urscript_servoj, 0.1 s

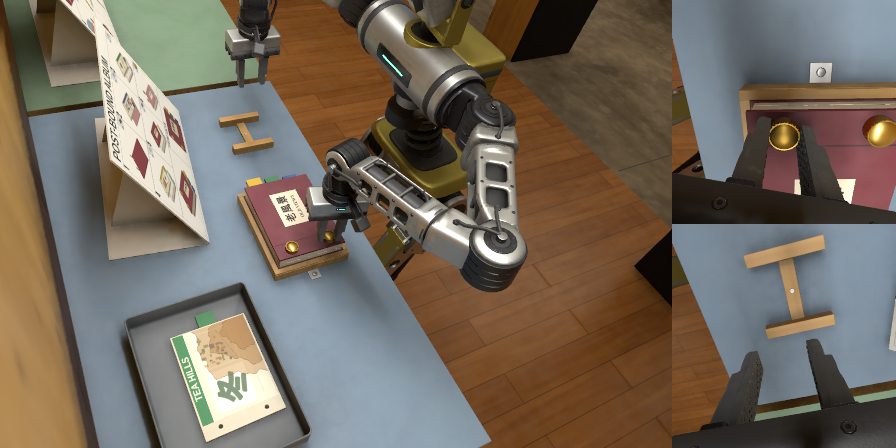R joints 114 68 -105 135 -79 89 -21, 308 -240 141, 0 0 -100, 100 -6 0, 39. L joints 89 56 -94 132 86 -86 -32, 323 185 72, 0 0 -100, 95 -30 0, 24. Torso joints 391. Base. Camera 759 708 906, -42 -49 -76, -86 49 16
servoj([1.9856, 1.1953, -1.8352, 2.3505, -1.3769, 1.5559, -0.3747]) # right
rq_move(164) # right
servoj([1.5470, 0.9860, -1.6409, 2.3003, 1.5016, -1.5079, -0.5555]) # left
rq_move(200) # left
set_torso([0.391])
set_base([0.000, 0.000, 0.0000])

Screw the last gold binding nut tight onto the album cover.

servoj([1.9868, 1.1932, -1.8341, 2.3494, -1.3746, 1.5571, -0.3737]) # right
servoj([1.5694, 0.9894, -1.6634, 2.2970, 1.5108, -1.4973, -1.0423]) # left
rq_move(218) # left
